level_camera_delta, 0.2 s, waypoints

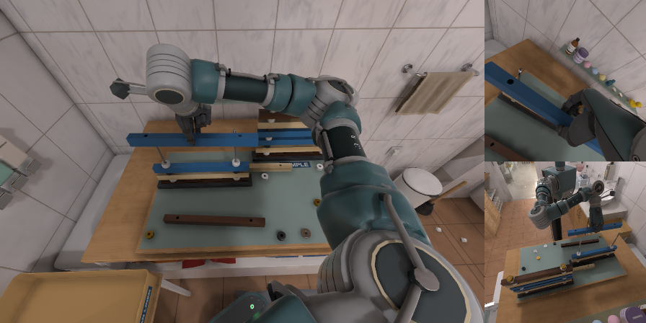R -136 346 378, 0 99 -12, -1 12 99, 18, tips 16 32 123, 23 65 125, 7 65 125, -10 43 56, -22 42 51. Base. Head -32 50. Camera 1517, 0 76 65, 100 0 0

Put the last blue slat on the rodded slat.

R487478537502498500485t503526489i498485495m499486494r500500500l501499500
